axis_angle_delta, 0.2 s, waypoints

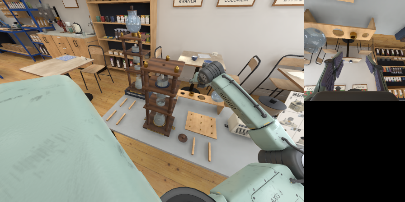R 811 285 263, 64 40 -66, -53 85 0, 64. Base. Head 48 42. Camera 212 62 616, 50 55 -67, 74 -67 0

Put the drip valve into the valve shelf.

position: 5.6 3.0 -8.0; rotation: 0.13 -0.21 -0.97 3.1
base: 0.0 0.0 0.0
head: -0.1 0.0
